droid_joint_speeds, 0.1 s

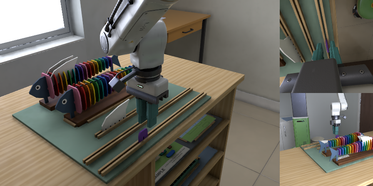R joints -104 82 130 96 -75 -52 68, 522 329 873, 0 0 -100, -93 -37 0, 20. Torso joints 583. Camera 25 604 1259, 78 -40 -48, -47 -88 -2

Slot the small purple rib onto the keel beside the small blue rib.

[0.01, -0.09, 0.03, -0.10, 0.04, 0.03, 0.03, 0.79, -0.001]
